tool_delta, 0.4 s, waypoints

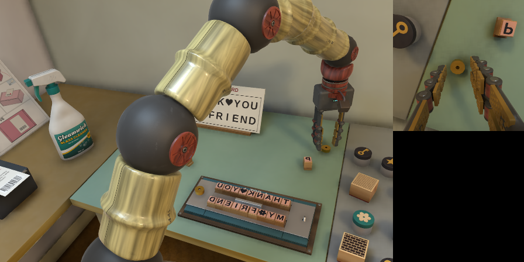R 313 634 794, 0 100 0, -100 0 -3, 39. Base. Camera 675, -7 57 82, 99 11 0

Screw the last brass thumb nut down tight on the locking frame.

R502498518 B500500500
